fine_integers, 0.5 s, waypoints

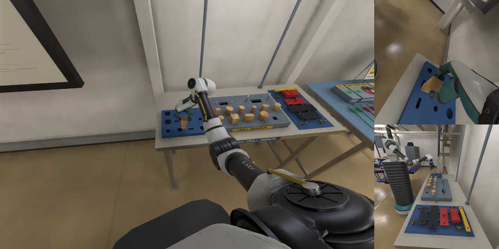R 570 -224 100, 0 0 -100, 38 92 0, 28, tips 15 24 124, 24 66 125, 7 67 125, -10 40 59, -21 40 54. Base. Head -23 49. Camera 66 -33 672, 61 -25 -75, -39 -92 0
57028,-22430,10018,6107,30764,-40,2830,1491,2350,12419,2425,6642,12537,685,6720,12485,-957,4003,5907,-2112,3991,5375,0,0,0,-3983,8503

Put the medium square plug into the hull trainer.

52730,-28457,12641,14231,27949,-59,1347,1624,4056,11973,2288,5713,12270,634,6002,12229,-1053,4177,5680,-2107,4081,5215,5,15,4,-3954,8508
